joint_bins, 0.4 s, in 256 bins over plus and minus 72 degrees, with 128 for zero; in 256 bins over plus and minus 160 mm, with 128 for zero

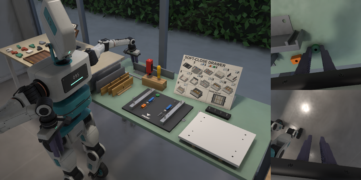R joints 114 82 -92 123 -75 106 29, 330 -361 213, 0 0 -100, 25 -97 0, 25. L joints 110 116 -114 42 87 -67 9, 22 870 2, 3 21 -98, -99 16 0, 27. Torso joints 397. Base. Camera 1019 -808 1027, -43 71 -56, 87 50 -4

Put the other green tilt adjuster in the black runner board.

128 128 128 128 128 128 128 49 108 130 158 136 124 114 131 1 128 128 128 128
